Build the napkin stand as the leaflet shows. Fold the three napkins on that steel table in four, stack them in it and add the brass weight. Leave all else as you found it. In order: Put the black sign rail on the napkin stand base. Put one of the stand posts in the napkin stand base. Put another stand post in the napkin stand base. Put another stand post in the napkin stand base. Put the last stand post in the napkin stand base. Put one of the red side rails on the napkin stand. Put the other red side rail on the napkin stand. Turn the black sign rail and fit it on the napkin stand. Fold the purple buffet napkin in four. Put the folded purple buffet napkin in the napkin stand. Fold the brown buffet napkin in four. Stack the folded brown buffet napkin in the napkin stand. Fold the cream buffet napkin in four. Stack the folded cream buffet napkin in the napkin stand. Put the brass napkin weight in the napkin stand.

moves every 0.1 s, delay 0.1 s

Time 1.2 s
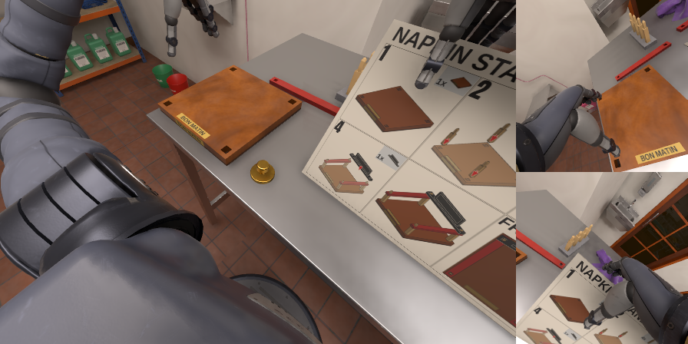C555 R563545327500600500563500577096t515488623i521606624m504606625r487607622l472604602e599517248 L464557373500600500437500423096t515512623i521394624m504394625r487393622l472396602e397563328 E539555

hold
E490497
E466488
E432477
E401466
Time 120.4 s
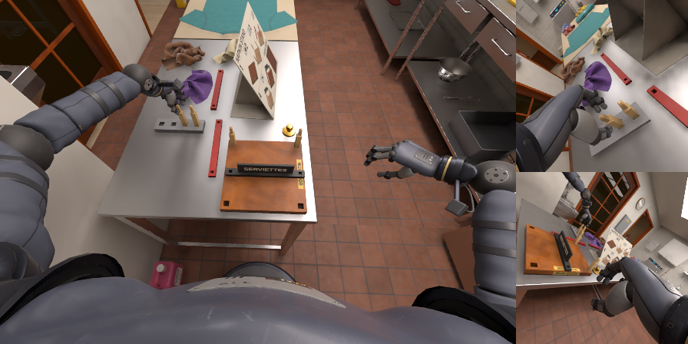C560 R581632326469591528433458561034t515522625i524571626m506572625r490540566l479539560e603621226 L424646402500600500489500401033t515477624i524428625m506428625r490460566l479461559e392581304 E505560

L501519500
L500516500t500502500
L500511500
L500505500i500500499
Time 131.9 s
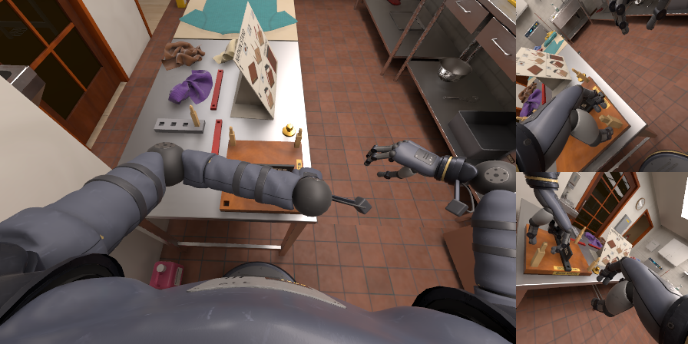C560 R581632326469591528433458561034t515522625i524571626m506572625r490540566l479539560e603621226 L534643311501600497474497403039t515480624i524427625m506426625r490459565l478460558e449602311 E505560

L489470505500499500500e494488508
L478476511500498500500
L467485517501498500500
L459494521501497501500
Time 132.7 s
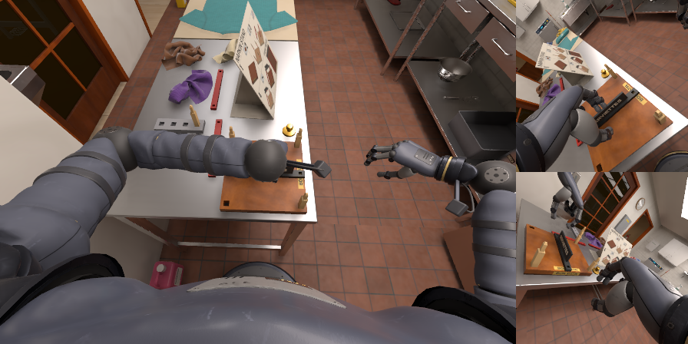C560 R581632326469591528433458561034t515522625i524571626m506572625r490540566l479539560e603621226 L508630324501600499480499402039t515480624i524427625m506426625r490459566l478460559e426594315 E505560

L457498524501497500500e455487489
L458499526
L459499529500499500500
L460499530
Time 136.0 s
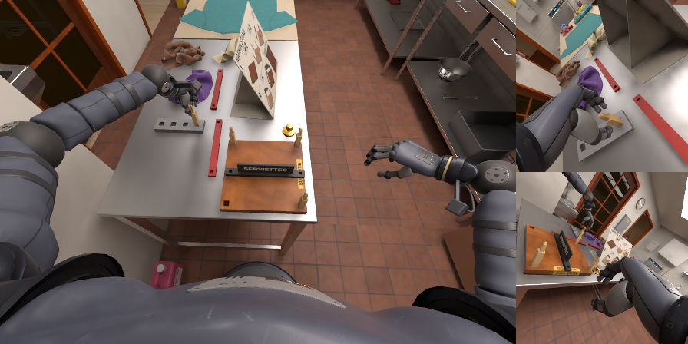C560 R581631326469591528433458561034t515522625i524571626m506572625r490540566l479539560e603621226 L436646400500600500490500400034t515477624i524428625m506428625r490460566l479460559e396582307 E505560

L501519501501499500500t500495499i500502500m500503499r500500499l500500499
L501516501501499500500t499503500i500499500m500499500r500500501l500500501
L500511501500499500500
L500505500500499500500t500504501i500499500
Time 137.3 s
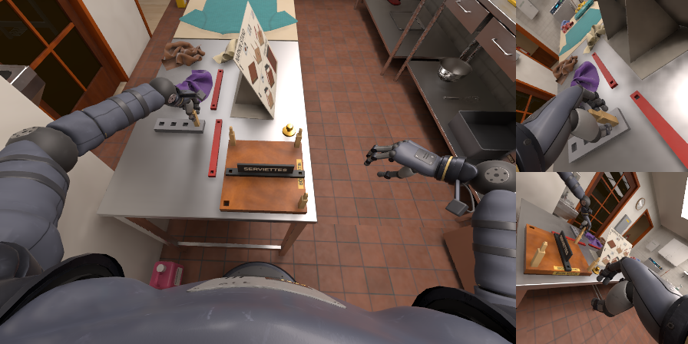C560 R581631326469591528433458561034t515522625i524571626m506572625r490540566l479539560e603621226 L436655401500600500492500400023t515473624i524434625m506434625r490460567l479461560e399586307 E505560

Lt500496500i500505500m500505500
Lt500496500i500505500m500505500
Lt499501500i500505500m501500500
Lt500496499i500502499m500501499r500500499
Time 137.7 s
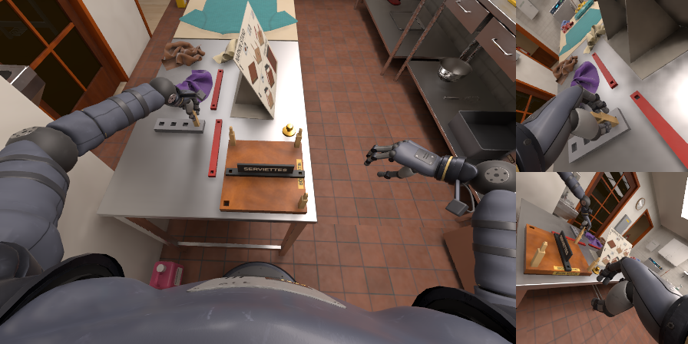C560 R581631326469591528433458561034t515522625i524571626m506572625r490540566l479539560e603621226 L436655401500600500492500400015t515469625i524440626m506439626r490460567l479461560e399586307 E505560

Lt501490497i499503498m500503498r500500497l500500498
Lt502486496i499504498m500505498
Lt501489497m500506498r500500497l501500497
Li499504499m500508497r500500497
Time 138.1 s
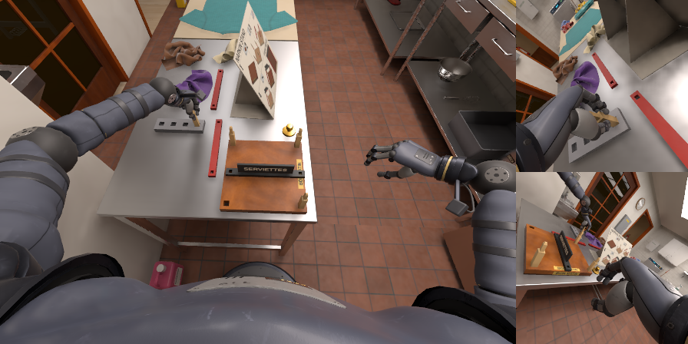C560 R581631326469591528433458561034t515522625i524571626m506572625r490540566l479539560e603621226 L436655401500600500492500400011t516466624i524442624m506439625r490460564l478460558e399586307 E505560

Lt500490497r500500497l501499498
Lm499509497r500500497l500500498
Lt501489497r500500497l500500498
Ll500500498
Lt501488496m500509496r500499497l500499498
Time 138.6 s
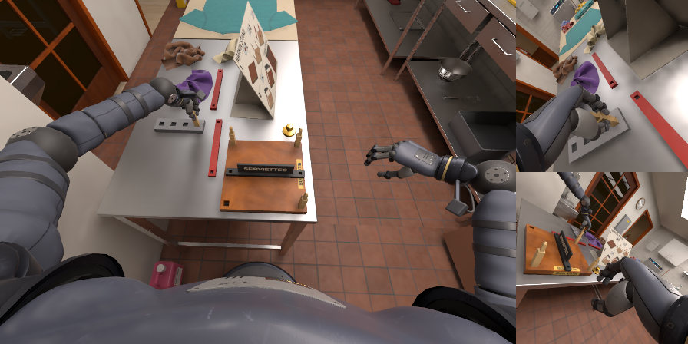C560 R581631326469591528433458561034t515522625i524571626m506572625r490540566l479539560e603621226 L436655401500600500492500400009t515466624i523444624m506439625r490460560l479460555e399586307 E505560

L500499500i500503499m500510496l500499498
L500497500
L500493500
L500487500t500488496r500499499l500499499
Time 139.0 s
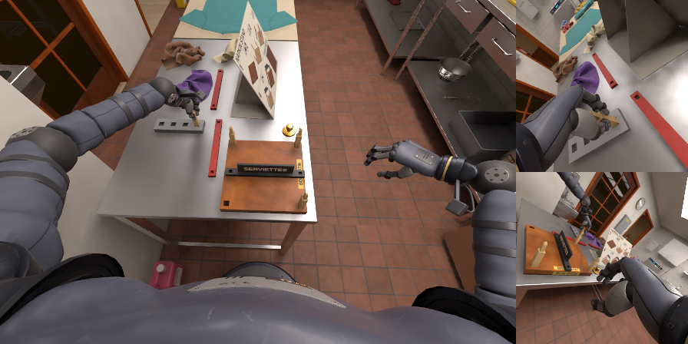C560 R581631326469591528433458561034t515522625i524571626m506572625r490540566l479539560e603621226 L436654401500600500492500400009t516466624i524444624m507439626r490459557l478459552e399586307 E505560

L500483499
L500478499
L500474498r499499499
L503473489
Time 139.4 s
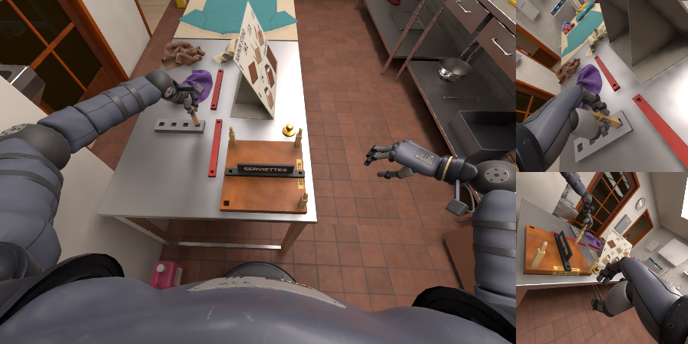C560 R581631326469591528433458561034t515522625i524571626m506572625r490540566l479539560e603621226 L436647401500600500493500400008t516465624i524445624m507439626r490458557l478458551e397583307 E505560

L506477476499501500500e481489489
L508486463499502500500e476491483
L510496454500503500500e475495479
L512502450500504500500
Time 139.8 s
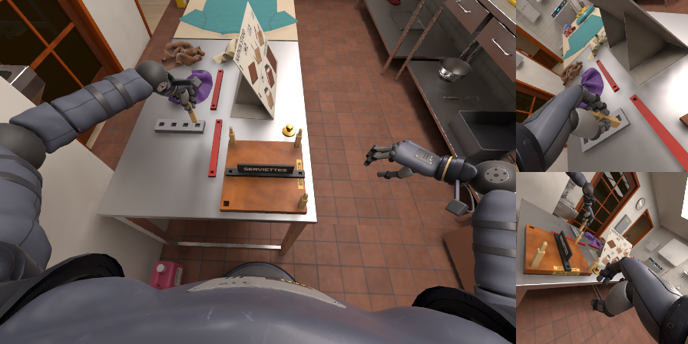C560 R581632326469591528433458561034t515522625i524571626m506572625r490540566l479539560e603621226 L438638391500600500491500400008t516465624i524445624m507439626r490458556l478458551e389579302 E505560

L512503450499504500500
L512503450499503500500
L512502450499503500500
L512502450499503500500i499502500m499511495r500499500
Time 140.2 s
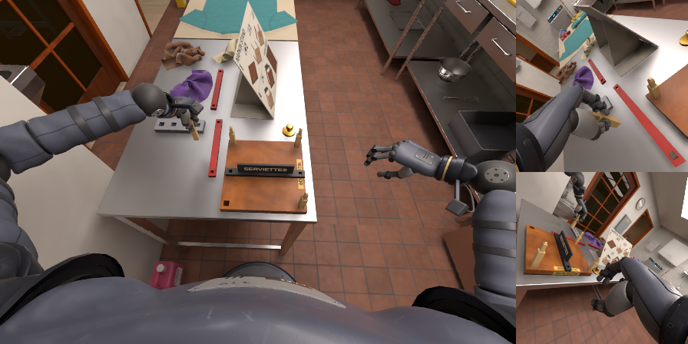C560 R581631326469591528433458561034t515522625i524571626m506572625r490540566l479539560e603621226 L444639370500600501486501401008t516465624i524445624m507439626r490458556l478458551e380578293 E505560

L512502450499504500500
L512503451499504500500e489497484
L513503452499503500500e491497487
L515502456500503500500
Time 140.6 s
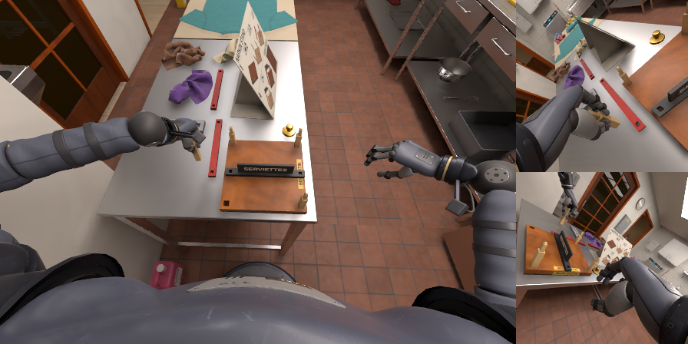C560 R581631326469591528433458561034t515522625i524571626m506572625r490540566l479539560e603621226 L448640348500600500481500402008t516465624i523445625m506439625r490457556l478458551e374578285 E505560

L518502461
L521503467499502500500t498489496
L523503473
L524503477
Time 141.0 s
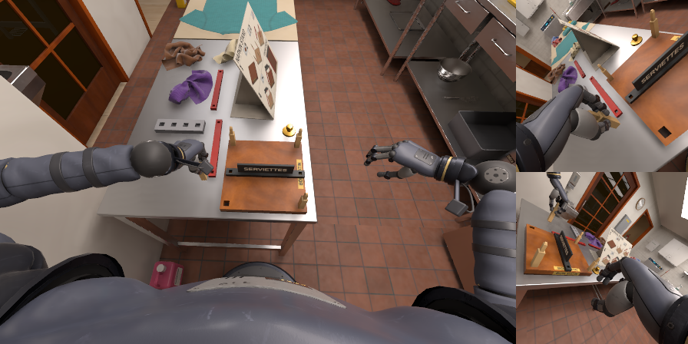C560 R581632326469591528433458561034t515522625i524571626m506572625r490540566l479539560e603621226 L456641331500600500478500403008t516465624i523445625m506439625r490457556l478458551e374581283 E505560

L525503477500501500500
L525503477
L523504477499501500500e518518512
L519506481e515515509
